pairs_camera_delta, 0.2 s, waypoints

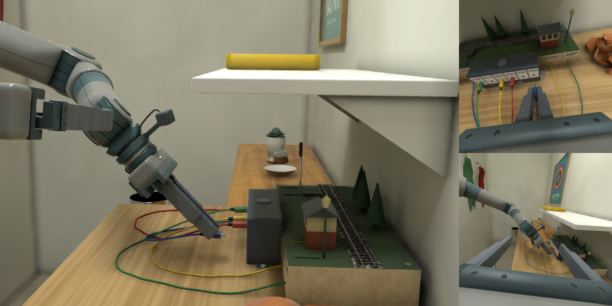R -211 -44 609, 19 -3 98, 98 9 -19, 128. L -34 133 929, 68 72 10, -5 18 -98, 12. Camera 1135, 1 -98 -18

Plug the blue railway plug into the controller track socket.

R: position x=+0 y=+0 z=+1 rotation rx=+0.0 ry=+0.0 rz=-0.1 | L: position x=+1 y=+3 z=+0 rotation rx=-0.1 ry=+0.1 rz=-0.1 grip=-12
